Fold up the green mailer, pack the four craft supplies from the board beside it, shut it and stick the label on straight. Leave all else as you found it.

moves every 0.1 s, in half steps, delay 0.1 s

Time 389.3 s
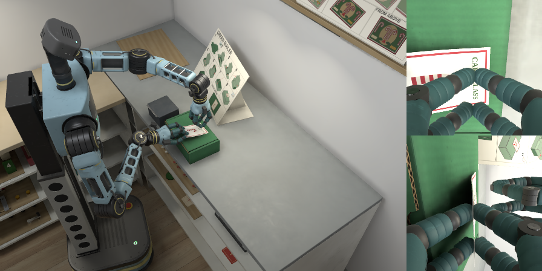C548 R467823548582530548527405515000t519493630i519505631m481506631r481494631e403815448 L487820559499600500587501549000t519507630i519494631m481492631r481505630e420763597

L498500499
hold
hold
R502502501 L498508499
L497518501
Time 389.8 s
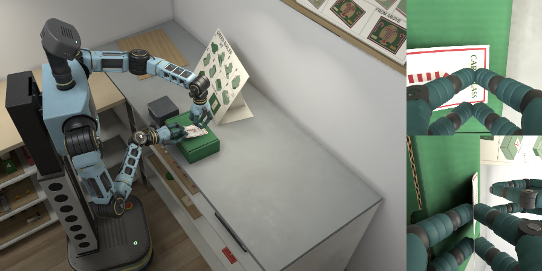C548 R467823548582531548527405515000t519493630i519505631m481506631r481494631e403815448 L487820559500600499587500549000t519507630i519494631m481492631r481505630e420763597

R504502501 L497524501
L499526502
L500526500
R499500502 L497526501
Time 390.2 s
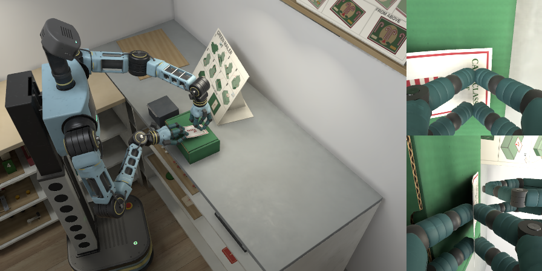C548 R468823548582531548527405515000t519493630i519505631m481506631r481494631e403815448 L487824559500600499587500549000t519507630i519494631m481492631r481505630e420765596

L497518501i500503498
hold
hold
hold
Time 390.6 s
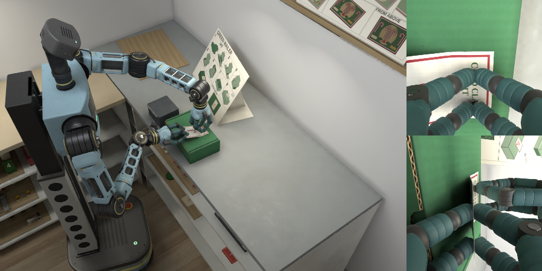C548 R468824548582531548527405515000t519493630i519505631m481506631r481494631e403815448 L487827559500600499587500549000t519507630i519494630m481493630r481505630e420766596

Rt500503499i500494498m500493497r500507497
Rt501500500i500501500m500501500r500499500
Rt500498500i500502500m500502500r500498500
Rt500496500i500504500m500504500r500496500 Lm500503499
Rt500489500i500511500m500511500r500489500
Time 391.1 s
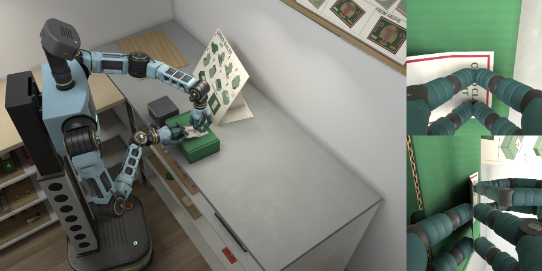C548 R468824548582530548527405515000t519492630i519507631m481507631r481493631e403815448 L487827559500600499587500549000t519507630i519494630m481493630r481505630e420766596

Rt500488501m500510500r500488500
Rt500488501r500487500 Lt500489494i500517491m500516491r500484491
Rt500490501r500488500 Lt500481489i500529481m500529481r500472481
Rt500492501r500488500 Lt500476485i500534474m500534475r500467474
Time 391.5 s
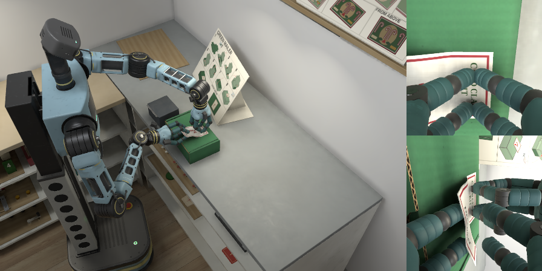C548 R468823548582530548527405515018t519482630i519516631m481517631r481487630e404815448 L487827559500600499587500549000t519506629i519495630m481493630r481504630e420766596

Rr500488501 Lt500477486i500534475
Rt500501500i500496499m500496499r500499501
Rt500507498i500489496m500489496r500507498
Rt500513496i500482493m500482493r500514496 Lr500468476
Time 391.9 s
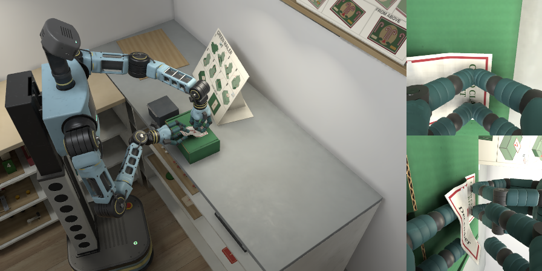C548 R468823548582531548527405515020t518480631i519516631m481516631r481487629e404815448 L487827559500600499587500549000t519505629i519495630m481494630r481503629e420766596

Rt500512496i500482492m500483492r500514494 Lt500477487i500535475m500533476
Rt500506499i500492497m500492497r500507498
Rt500501501i500499501m500497500r500503500 Lt500483491i500528482m500526483r500474483
Rt500497502i500505503m500502502r500497502 Lt500489494i500519489m500518490r500483490
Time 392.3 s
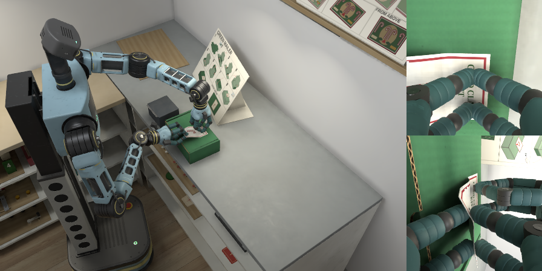C548 R468824548582531548527405515000t519489628i519504627m481506627r481494628e403815448 L487827559500600499587500549000t519504630i519495630m481494630r481503629e420766596

Rt500496502i500505503m500503502r500496502 Lt500495498i500510495m500508496r500492496
Lt500501500i500502499m500500499r500500499
R499500502i500504501m500503501 Lm500500499
Rt500498501i500503501m500503501r500496502 Lt500491495i500515491m500514492r500486492
